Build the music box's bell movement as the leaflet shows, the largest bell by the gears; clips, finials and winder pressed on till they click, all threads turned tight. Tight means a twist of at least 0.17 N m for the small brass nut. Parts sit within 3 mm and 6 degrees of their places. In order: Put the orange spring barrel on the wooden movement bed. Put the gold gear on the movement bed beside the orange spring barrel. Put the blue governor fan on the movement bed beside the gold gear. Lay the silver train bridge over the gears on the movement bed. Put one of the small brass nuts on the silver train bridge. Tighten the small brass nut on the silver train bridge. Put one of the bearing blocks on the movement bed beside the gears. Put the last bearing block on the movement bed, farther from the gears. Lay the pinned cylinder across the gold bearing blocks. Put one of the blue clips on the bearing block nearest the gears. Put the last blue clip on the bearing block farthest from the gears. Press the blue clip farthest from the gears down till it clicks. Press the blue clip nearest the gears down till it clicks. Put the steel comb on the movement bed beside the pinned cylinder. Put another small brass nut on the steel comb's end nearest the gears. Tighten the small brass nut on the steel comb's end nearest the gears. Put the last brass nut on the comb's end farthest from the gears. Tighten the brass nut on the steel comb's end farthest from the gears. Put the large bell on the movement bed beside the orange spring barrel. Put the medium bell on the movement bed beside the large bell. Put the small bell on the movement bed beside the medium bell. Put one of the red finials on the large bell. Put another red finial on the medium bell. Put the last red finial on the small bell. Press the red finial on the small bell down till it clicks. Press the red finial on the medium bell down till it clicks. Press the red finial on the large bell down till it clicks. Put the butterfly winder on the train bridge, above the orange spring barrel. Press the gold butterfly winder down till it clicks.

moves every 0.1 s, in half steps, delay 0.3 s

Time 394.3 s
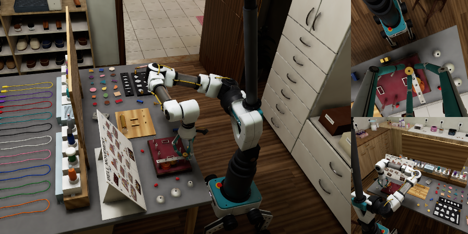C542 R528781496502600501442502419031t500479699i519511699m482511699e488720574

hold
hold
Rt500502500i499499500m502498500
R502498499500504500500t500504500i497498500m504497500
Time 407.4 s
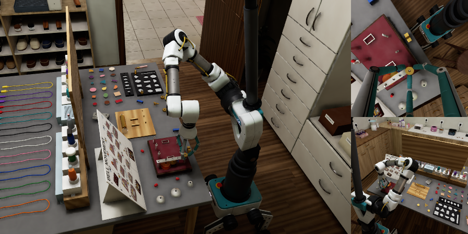C542 R528782496500600500570500429025t500481699i516509699m483510699e511674576

R501498497500370500500e463554505
R501498497500368500500
R503498497502368499500
R501498497500368500500e473548498
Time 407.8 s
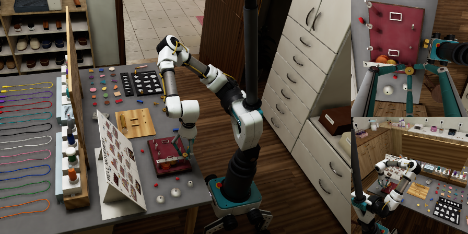C542 R528782496501600500600499496030t500479699i518511699m482511699e504683578

R501498497500368500500
R502498499499368498500
R504498498501368497500
R504500498502370499500e478548494
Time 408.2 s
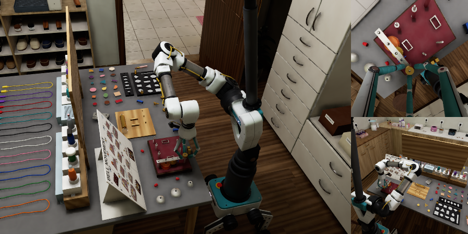C542 R528782496501600500573499568030t500478700i519511699m481511699e498692578

R503500497500370500500
R506498498500368500500e484538494
R504500498499368498500
R501500497499368498500e485538500
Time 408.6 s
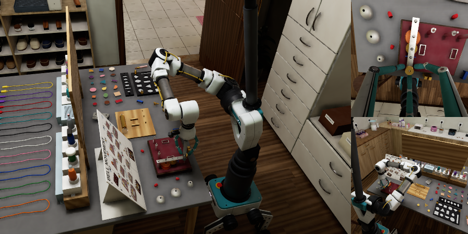C542 R528782496501600502503498600030t500478700i519511699m481511699e494700577

R502496499500368500500
R506496499500368500500
R504498498500368500500
R501500497500368500500e488536498
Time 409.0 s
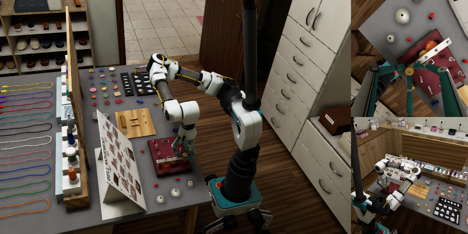C542 R528782496501600502439499579030t500478700i519511699m481511699e492707575

R504498498500368500500
R504498500500368500500
R504498500502368499500e491534499
R503498501501370497500
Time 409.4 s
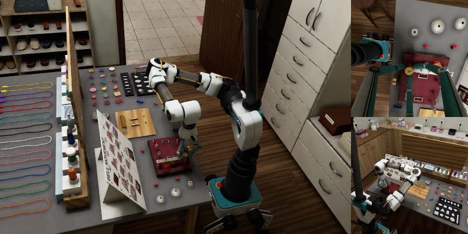C542 R528782496499600501400499502030t500478700i519511699m481511699e490713574

R504498498502370499500
R502500499500368500500e494532501
R502500499500374500500
R502498499500412500500
